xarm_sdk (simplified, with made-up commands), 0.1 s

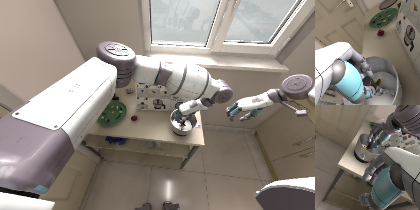R 443 -459 986, 1 0 -100, 27 96 0, 33, tips 22 31 153, 34 84 154, 9 85 154. L 492 -189 933, 0 2 -100, 12 -99 -2, 21, tips 22 -37 153, 34 -78 154, 9 -78 154. Base. Camera 130 -6 1522, 63 -5 -78, -7 -100 0
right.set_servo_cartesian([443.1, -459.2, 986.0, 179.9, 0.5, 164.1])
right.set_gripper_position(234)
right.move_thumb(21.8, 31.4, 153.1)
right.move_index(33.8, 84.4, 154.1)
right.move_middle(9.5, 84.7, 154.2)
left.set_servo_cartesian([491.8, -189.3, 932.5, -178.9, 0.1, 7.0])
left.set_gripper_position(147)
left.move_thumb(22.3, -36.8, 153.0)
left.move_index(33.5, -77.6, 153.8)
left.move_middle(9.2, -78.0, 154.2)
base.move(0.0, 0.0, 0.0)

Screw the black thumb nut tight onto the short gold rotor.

right.set_servo_cartesian([443.4, -459.0, 985.5, 179.9, 0.4, 164.1])
right.set_gripper_position(235)
right.move_thumb(22.0, 31.2, 153.1)
right.move_index(33.7, 84.5, 154.0)
right.move_middle(9.4, 85.0, 154.2)
left.set_servo_cartesian([491.6, -188.0, 929.4, -178.6, 0.3, 7.0])
left.set_gripper_position(38)
left.move_thumb(21.4, -50.9, 148.9)
left.move_index(32.5, -72.1, 152.4)
left.move_middle(9.2, -73.0, 152.1)
base.move(0.1, -0.1, 0.0)
